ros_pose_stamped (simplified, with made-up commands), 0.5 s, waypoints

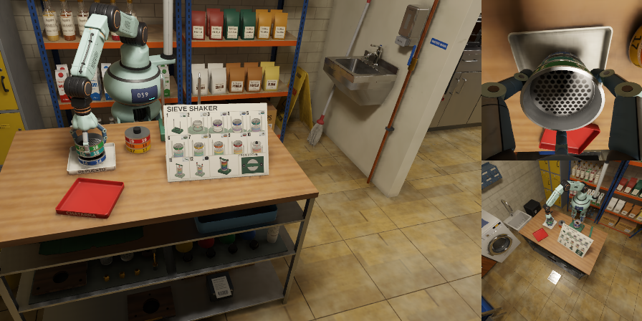R 498 -388 77, 0 0 -100, 75 66 0, 99, tips 0 -57 147, 50 28 147, -50 28 147. Base. Camera 1791 -581 879, -66 49 -57, 55 83 8
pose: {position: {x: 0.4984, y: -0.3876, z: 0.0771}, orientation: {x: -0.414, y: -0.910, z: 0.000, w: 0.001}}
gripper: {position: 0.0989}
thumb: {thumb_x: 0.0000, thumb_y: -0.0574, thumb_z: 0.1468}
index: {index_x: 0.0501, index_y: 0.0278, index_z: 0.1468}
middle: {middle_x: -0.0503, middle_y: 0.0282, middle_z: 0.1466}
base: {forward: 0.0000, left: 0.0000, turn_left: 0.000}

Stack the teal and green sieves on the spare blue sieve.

pose: {position: {x: 0.4973, y: -0.3871, z: 0.0578}, orientation: {x: -0.414, y: -0.910, z: 0.000, w: 0.003}}
gripper: {position: 0.0975}
thumb: {thumb_x: 0.0000, thumb_y: -0.0580, thumb_z: 0.1468}
index: {index_x: 0.0512, index_y: 0.0283, index_z: 0.1472}
middle: {middle_x: -0.0513, middle_y: 0.0288, middle_z: 0.1471}
base: {forward: -0.0001, left: 0.0000, turn_left: 0.000}
